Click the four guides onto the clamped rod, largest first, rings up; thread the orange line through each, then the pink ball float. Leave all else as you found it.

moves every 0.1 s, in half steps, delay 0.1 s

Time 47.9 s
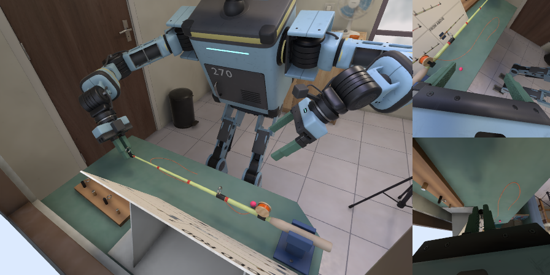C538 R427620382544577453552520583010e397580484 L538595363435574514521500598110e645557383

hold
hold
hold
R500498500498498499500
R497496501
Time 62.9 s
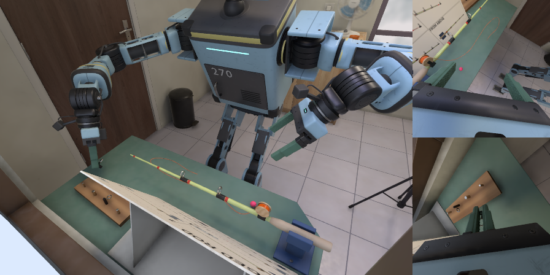C538 R401621374501588453455543579008e397568477 L538595362435574514521500598110e645557383

R520496517506522468500
R520496517505522470500
R518498516506522468500
R519496515506520468500
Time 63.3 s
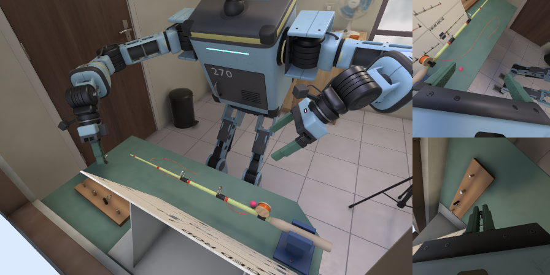C538 R405621378514588456480546586008e397569479 L538595362435574514521500598110e645557383

R519496515506520468500
R521496516506522468500
R520496517506522468500
R518494516506522468500
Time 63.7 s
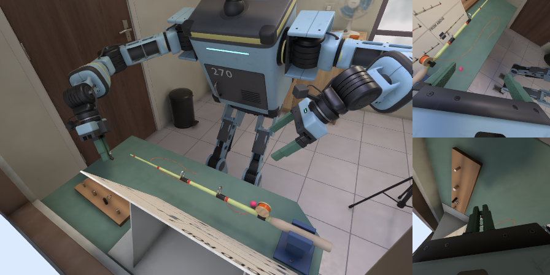C538 R408620381527586456502545589008e396571482 L538595362435574514521500598110e645557383

R519494515506522468500
R519496515506522468500
R519494515505522470500
R519494515505522470500
